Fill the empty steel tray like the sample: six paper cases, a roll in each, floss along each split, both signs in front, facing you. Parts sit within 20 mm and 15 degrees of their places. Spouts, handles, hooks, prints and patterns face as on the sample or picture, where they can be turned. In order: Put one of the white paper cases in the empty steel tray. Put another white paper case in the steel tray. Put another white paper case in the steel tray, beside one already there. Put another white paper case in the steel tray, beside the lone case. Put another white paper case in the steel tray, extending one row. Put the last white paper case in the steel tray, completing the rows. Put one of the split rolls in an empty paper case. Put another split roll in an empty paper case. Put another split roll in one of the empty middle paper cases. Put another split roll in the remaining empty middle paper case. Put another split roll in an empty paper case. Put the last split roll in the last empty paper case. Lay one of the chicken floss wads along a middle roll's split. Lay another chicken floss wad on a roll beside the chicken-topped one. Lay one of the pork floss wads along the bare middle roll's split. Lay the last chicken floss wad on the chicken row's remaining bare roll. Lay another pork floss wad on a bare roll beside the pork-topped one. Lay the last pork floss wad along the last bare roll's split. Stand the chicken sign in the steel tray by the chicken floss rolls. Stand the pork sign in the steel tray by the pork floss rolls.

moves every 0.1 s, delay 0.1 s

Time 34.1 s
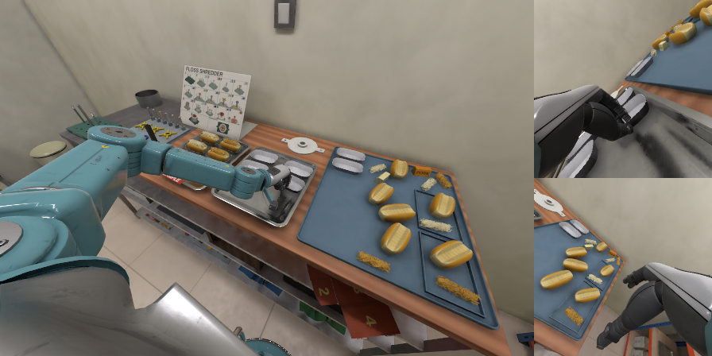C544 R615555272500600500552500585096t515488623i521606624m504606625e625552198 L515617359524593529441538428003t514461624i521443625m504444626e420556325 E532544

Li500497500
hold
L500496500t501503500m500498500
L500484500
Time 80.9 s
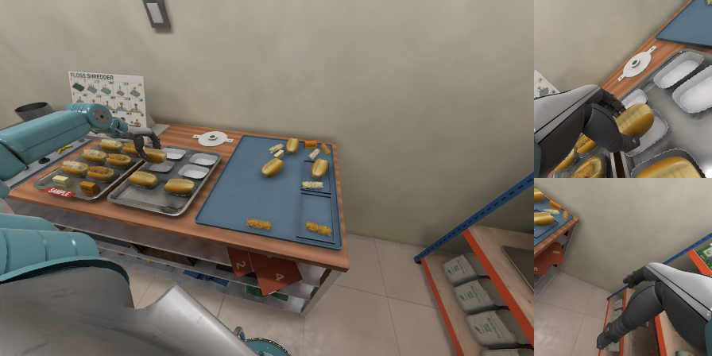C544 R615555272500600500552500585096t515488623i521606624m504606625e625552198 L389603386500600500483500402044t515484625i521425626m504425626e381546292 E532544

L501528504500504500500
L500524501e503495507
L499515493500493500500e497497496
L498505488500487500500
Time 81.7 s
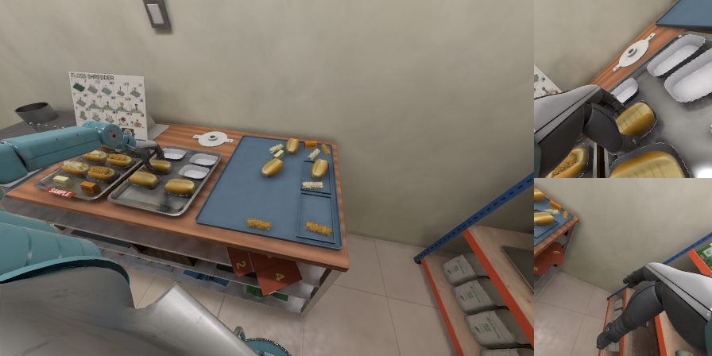C544 R615556272500600500552500585096t515488623i521606624m504606625e625552198 L389614384500600499491499400044t515484625i521425625m504425626e381545291 E532544

Lt500501500i500498500m500498500
Lt500502500i500498500m500497500
Lt500503500i500497500m500497500
Lt500505500i500494500m500494500
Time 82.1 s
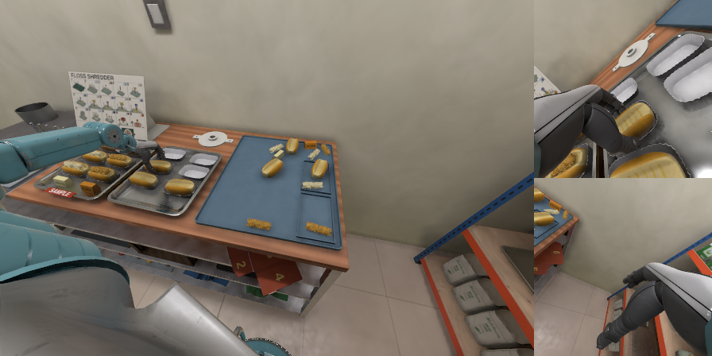C544 R615556272500600500552500585096t515488623i521606624m504606625e625552198 L390614384500600499491499400050t515486625i521422625m504422626e381545292 E532544

hold
Lt500502500
hold
hold
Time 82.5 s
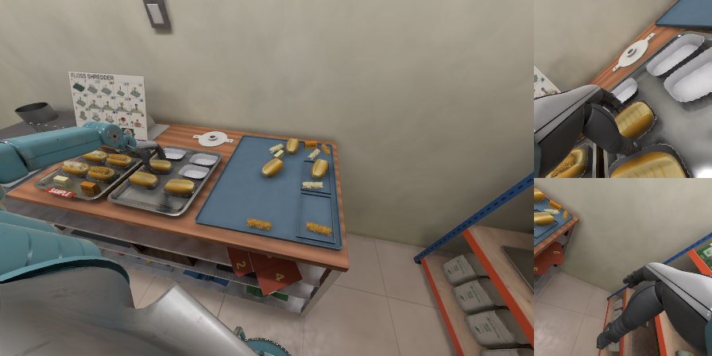C544 R615556272500600500552500585096t515488623i521606624m504606625e625552198 L390614384500600499491499400058t515490625i521417625m504417626e381545292 E532544

hold
L501485500t500501500i500498500m500499500
L504469499500499500500t500502500i500496500m500497500
L518462498500496499500t500504500i500495500m500496500
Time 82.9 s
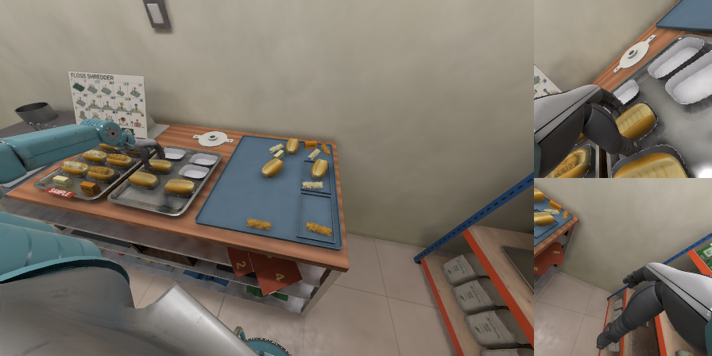C544 R615556272500600500552500585096t515488623i521606624m504606625e625552198 L390610384500600499491499400059t515490625i521416625m504416626e380545291 E532544

L533464498500491500500i500497500
L546475498500488500500
L554488497500486500500
L557497496500485500500
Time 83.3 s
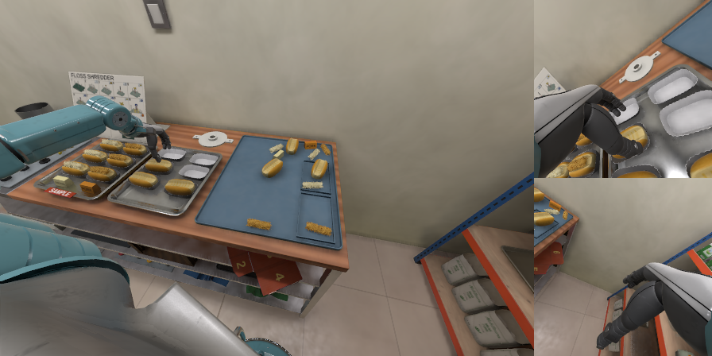C544 R615556272500600500552500585096t515488623i521606624m504606625e625552198 L405597383500600500504500400066t515493625i521413625m504413626e380544290 E532544

L558499496500485500500
L558500496500485499500
L558500496500485499500
L558501496500485500500
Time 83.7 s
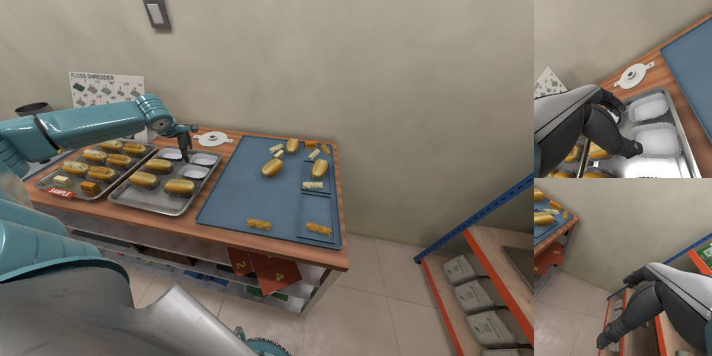C544 R615556272500600500552500585096t515488623i521606624m504606625e625552198 L429597382500600500526500403066t515494625i521413625m504413626e386541300 E532544

L558500497500485500500e538485539
L558500496500484499500
L557499497500484499500
L557501496500485500500
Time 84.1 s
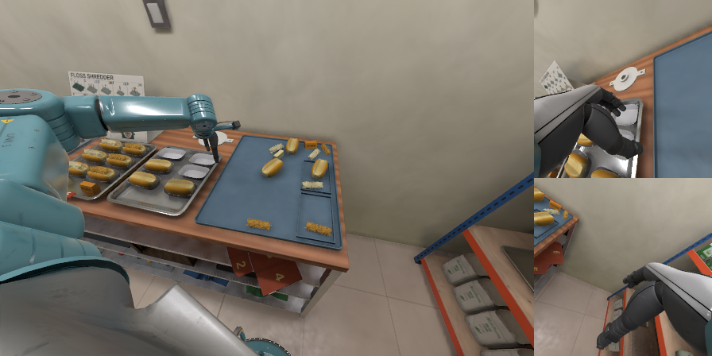C544 R615555272500600500552500585096t515488623i521606624m504606625e625552198 L456597380500600500549500413066t515494625i521413625m504413626e407534320 E532544

L558500496500485500500
L558500496500485500500
L558500496500485500500e562497517
L557503496500486500500e565500512
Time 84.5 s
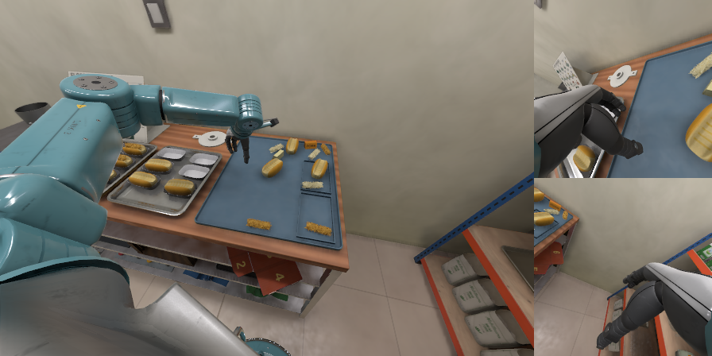C544 R615555272500600500552500585096t515488623i521606624m504606625e625552198 L481597378500600500567500426066t515494625i521413625m504413626e432533330 E532544

L554506496500486500500e563504506
L546511496500488500500
L536513497501491500500
L520510498
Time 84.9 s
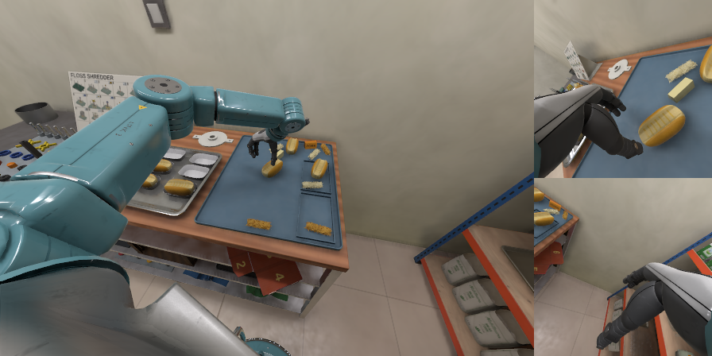C544 R615555272500600500552500585096t515488623i521606624m504606625e625552198 L500601377499600500579501439066t515494625i521413625m504413626e456536331 E532544

L507504500500499499500
L501500501500500499500
hold
L500500500
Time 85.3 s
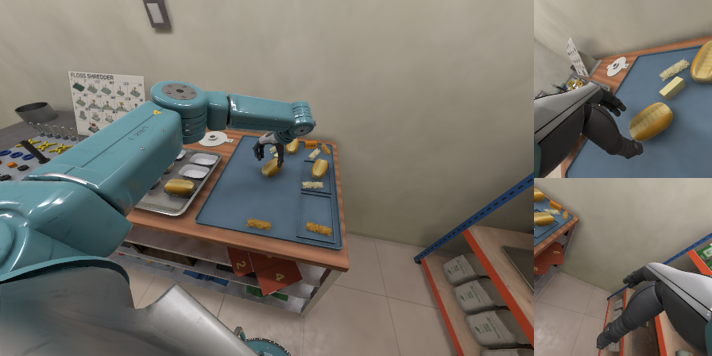C544 R615555272500600500552500585096t515488623i521606624m504606625e625552198 L502602377500600500580500440066t515494625i521413625m504413626e458537331 E532544

L502502505500501500500
L506506514500502500500
L509514517500502500500
L507523513500502500500
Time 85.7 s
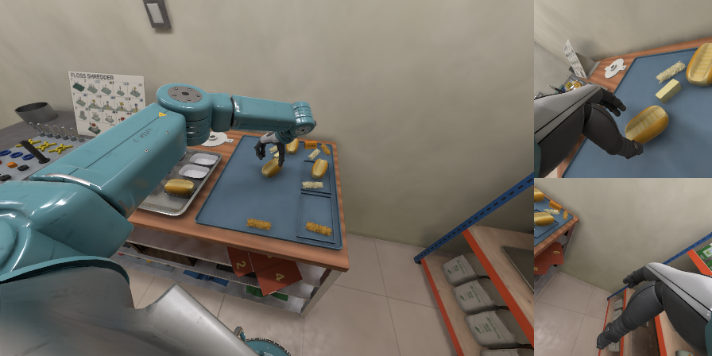C544 R615555272500600500552500585096t515488623i521606624m504606625e625552198 L504605381500600500579500438066t515494625i521413625m504413626e462540331 E532544

L503526507t500496500i500505500m500505500
L501524503
L501516500i500505500m500505500
L500507500t500497500i500505500m500505500
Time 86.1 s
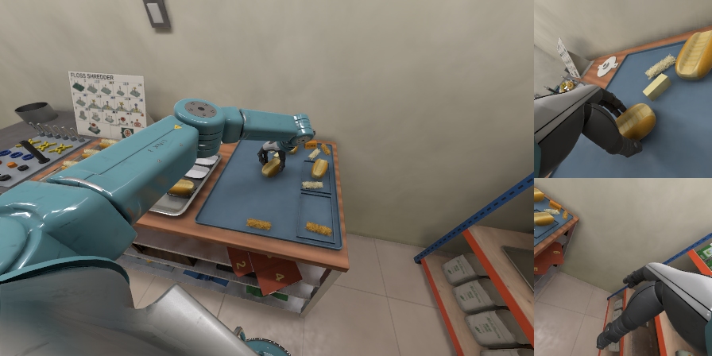C544 R615555272500600500552500585096t515488623i521606624m504606625e625552198 L505613383500600500578500437059t515491625i521417625m504417626e465545330 E532544

Lt500497500i500505500m500506500
Lt500497500i500505500m500506500
Lt500496500i500505500m500506500
Lt500501500i500505500m500501500
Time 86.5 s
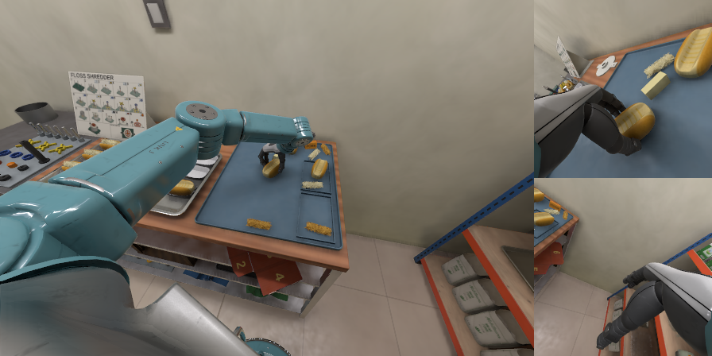C544 R615555272500600500552500585096t515488623i521606624m504606625e625552198 L505614383500600500578500437051t515489625i521422626m504423626e465546330 E532544

Lt500497500i500501500m500501499
L500497500t500494500i500501500m500502499
L500485500t500493499e498488501
L497470500500501500500i500503499m500503499
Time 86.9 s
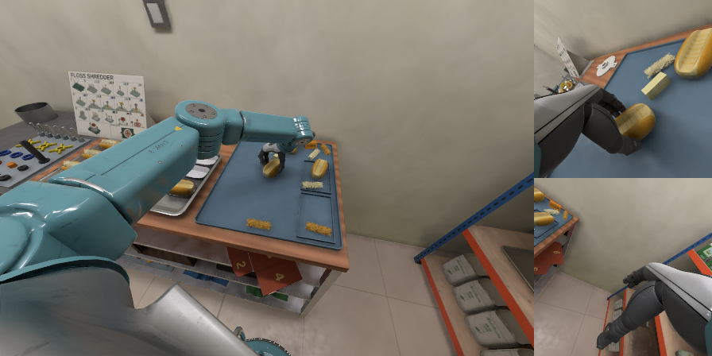C544 R615555272500600500552500585096t515488623i521606624m504606625e625552198 L505613383500600500578500437049t515488625i521423626m504424625e465545330 E532544

L487459499500506500500i500504499m500504499
L475457498500511500500
L464465498500516500500t500495500
L458476498499518500500
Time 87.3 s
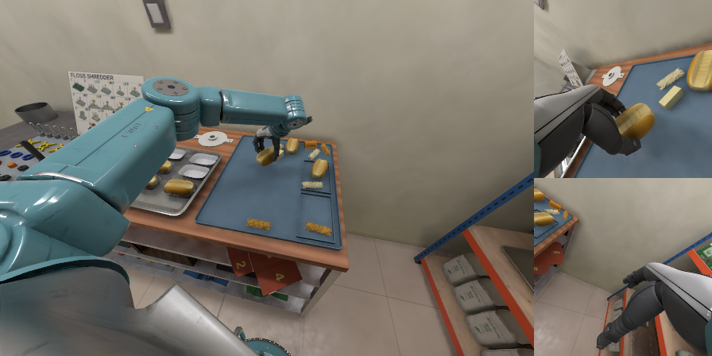C544 R615555272500600500552500585096t515488623i521606624m504606625e625552198 L498597383500600501571500429047t515487624i521425625m504425625e455536331 E532544

L455487498499519500500e440488494
L455494498500519500500
L456499497500520500500
L456500498499520501500t500494500i500503500
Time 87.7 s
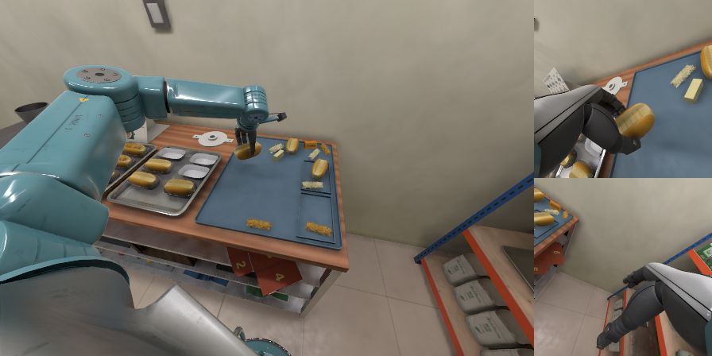C544 R615555272500600500552500585096t515488623i521606624m504606625e625552198 L479592382500600501548500412046t515486624i521425625m504426625e429530329 E532544

L456500498499519501500
L456500497500519500500
L456500497500519500500
L455501498500519500500
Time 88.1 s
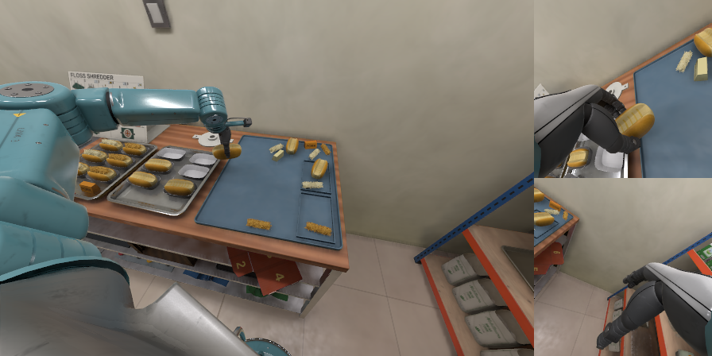C544 R615555272500600500552500585096t515488623i521606624m504606625e625552198 L461592380500600500521500402045t516486625i521425625m504426625e406533319 E532544

L455503498499519500500
L455506498499520500500
L456511498500520500500
L456515498500519500500
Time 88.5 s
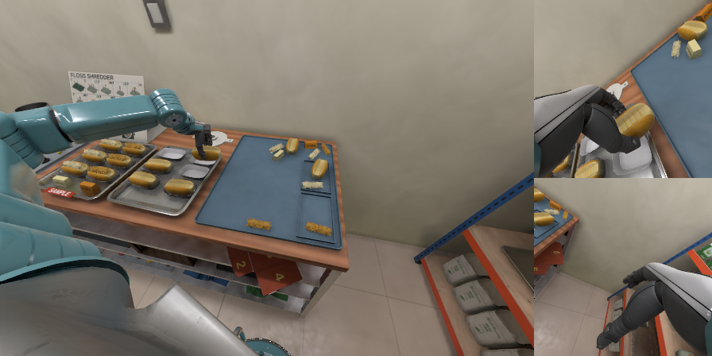C544 R615555272500600500552500585096t515488623i521606624m504606625e625552198 L440595379500600500489500401045t516485625i521425625m504426625e387540302 E532544

L460517498500517500500
L467517498501514500500
L481511499501509500500
L493504500
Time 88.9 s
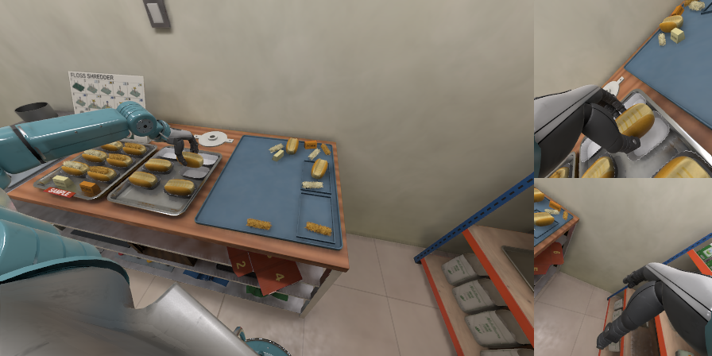C544 R615555272500600500552500585096t515488623i521606624m504606625e625552198 L427601378501600500471501404045t516485625i521425625m504426625e382543294 E532544

hold
Li500504500m501504500
hold
L501506500500498501500
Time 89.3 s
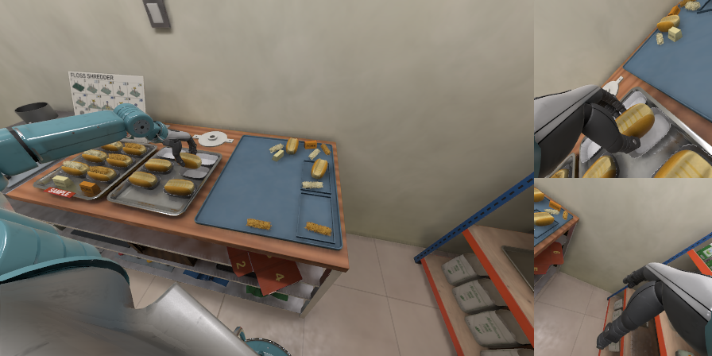C544 R615555272500600500552500585096t515488623i521606624m504606625e625552198 L426601379501600501469501405044t516485625i521426625m504426625e381543293 E532544

L501518502500495501500
L501526502499495500500
L500527501
L499520498500501500500
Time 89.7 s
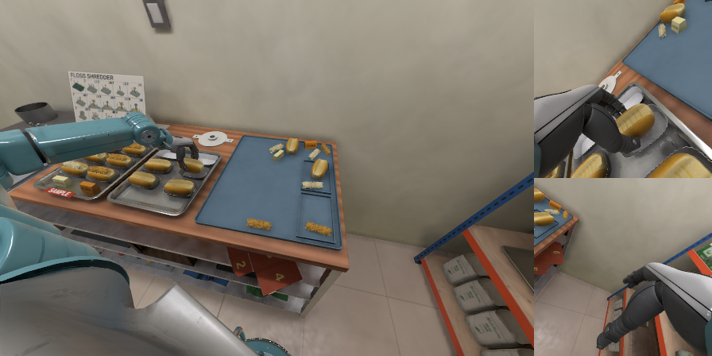C544 R615555272500600500552500585096t515488623i521606624m504606625e625552198 L426609379500600500474500403044t515485625i521427626m505427625e383543295 E532544

L498509494501505500500
L497502491500508500500
L497500491500509500500e496504491
L498501494500507500500e497504493
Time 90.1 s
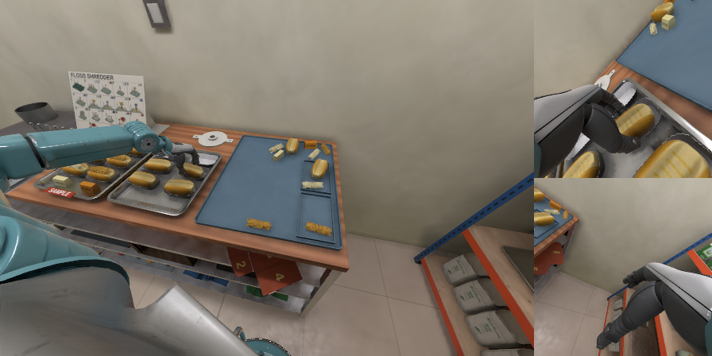C544 R615555272500600500552500585096t515488623i521606624m504606625e625552198 L425612376500600500465500406043t515485625i521427626m505427625e382543294 E532544

L499502498e499503497
L499502500t500497500i500501500m500501500
Lt501500500i500499500m500500501
L500501500t500501500m500499500
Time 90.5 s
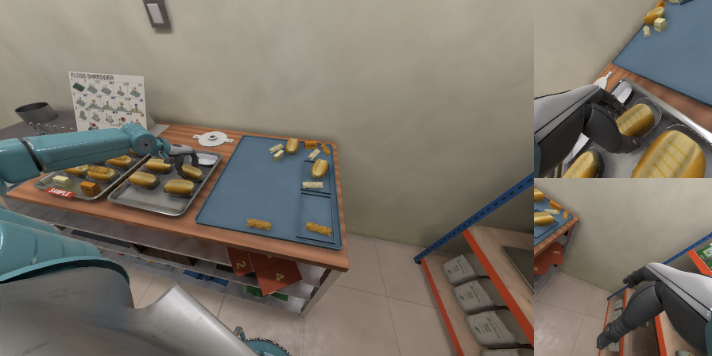C544 R615555272500600500552500585096t515488623i521606624m504606625e625552198 L425613376500600500463500407044t515486625i521427626m505427626e381544293 E532544

Lt500502500i500498500m500498500
Lt500502500i500498500m500498499
Lt500503500i500497500m500497500
Lt500505500i500492500m500492500
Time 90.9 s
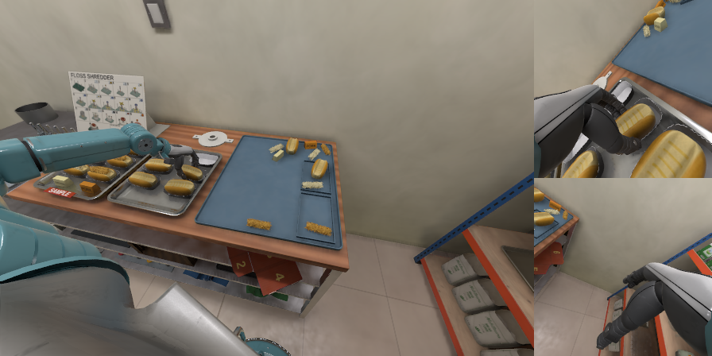C544 R615555272500600500552500585096t515488623i521606624m504606625e625552198 L425614376500600500463500407049t516488625i521424626m505424626e381544293 E532544

Lm500493500
Lt499501500
Lt499498500
hold
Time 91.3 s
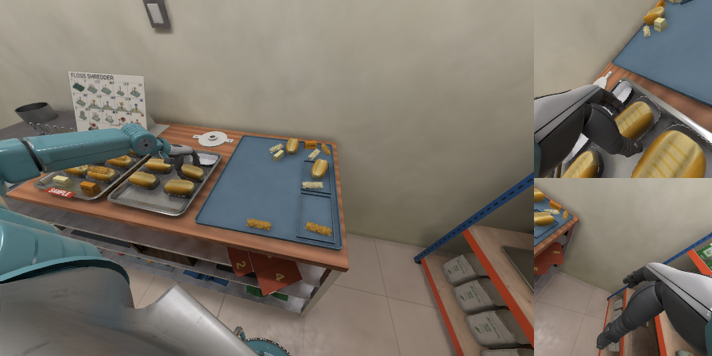C544 R615555272500600500552500585096t515488623i521606624m504606625e625552198 L425614376500600500463500407060t515491625i521417626m504417626e381544293 E532544

hold
L500486500t500501500i499498500m500499500
L503471500500501500500t500504500i499496500m500496500
L512465499500507500500
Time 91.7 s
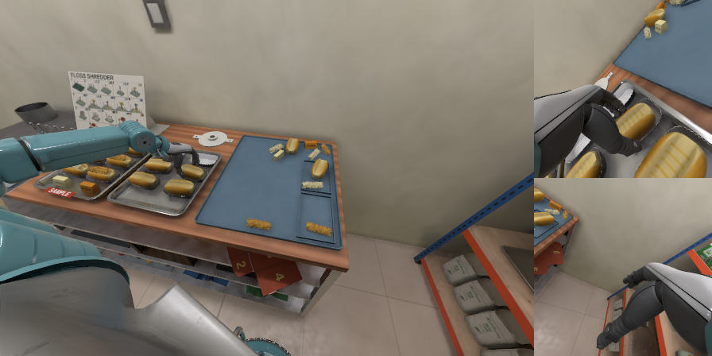C544 R615555272500600500552500585096t515488623i521606624m504606625e625552198 L425610376500600500463500407059t515490625i521416626m504416626e381544293 E532544

L521468498500514500500
L527476498500518500500
L528485498500519500500i501499500
L528493498500519500500
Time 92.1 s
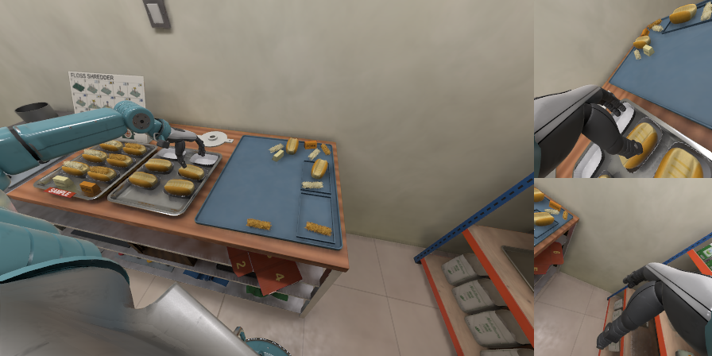C544 R615555272500600500552500585096t515488623i521606624m504606625e625552198 L435597375500600500442500419066t515493625i521413626m504413626e382543295 E532544

L528497498500519500500m500499500
L529500497500519500500
L529500497500518500500
L528500497499518500500
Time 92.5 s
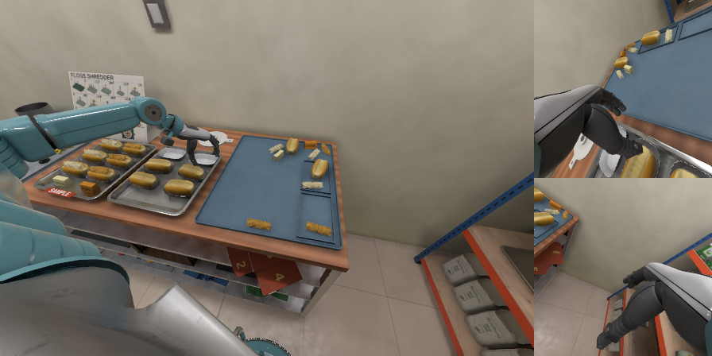C544 R615555272500600500552500585096t515488623i521606624m504606625e625552198 L447597374500600501422500437066t515494625i521412626m504412626e387540302 E532544

L528500497499519500500
L529501498500519499500
L529500498500519499500
L529500497500519500500
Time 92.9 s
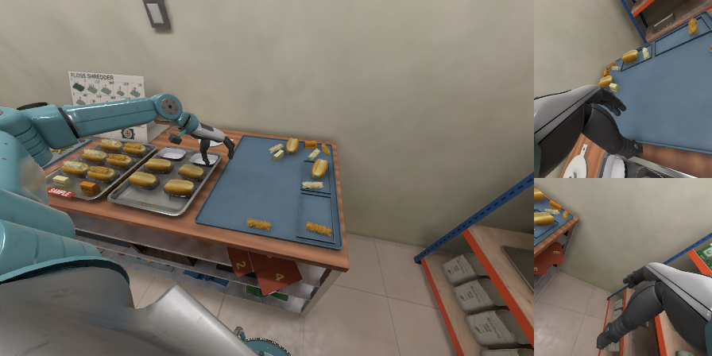C544 R615555272500600500552500585096t515488623i521606624m504606625e625552198 L458597373500600500409500458066t515494625i521412626m504412626e392539308 E532544

L528500497500519500500e520493518
L528500497500518500500e522493518
L528499498500518500500e524495518
L528500498500519500500e526498518
